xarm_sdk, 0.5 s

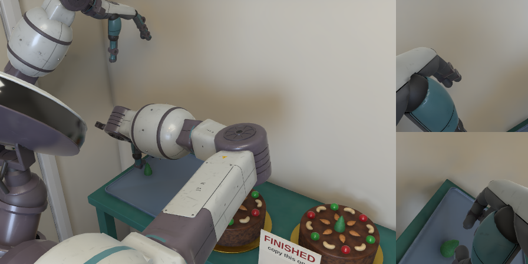R 752 276 905, 5 0 -100, 100 1 5, 18, tips 24 31 133, 25 85 135, 9 54 92. L 790 345 1289, 22 -1 -98, -97 12 -22, 119, tips 22 14 152, 30 -130 154, 6 -130 154. Camera -131 -520 1726, 71 48 -52, 55 -84 -2
right.set_servo_cartesian([751.9, 275.7, 905.0, 177.4, 0.0, 90.3])
right.set_gripper_position(130)
right.move_thumb(23.7, 31.1, 133.3)
right.move_index(25.3, 84.9, 135.5)
right.move_middle(9.0, 54.5, 92.3)
left.set_servo_cartesian([790.3, 344.5, 1289.4, -167.2, 1.1, -96.8])
left.set_gripper_position(850)
left.move_thumb(21.5, 13.7, 151.9)
left.move_index(29.9, -129.7, 153.6)
left.move_middle(5.8, -130.2, 154.5)

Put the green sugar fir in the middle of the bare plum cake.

right.set_servo_cartesian([752.2, 277.4, 867.1, 177.3, -0.1, 90.4])
right.set_gripper_position(132)
right.move_thumb(23.7, 30.9, 133.3)
right.move_index(25.1, 85.0, 135.4)
right.move_middle(9.0, 54.5, 91.8)
left.set_servo_cartesian([790.2, 344.9, 1289.3, -167.2, 1.1, -96.8])
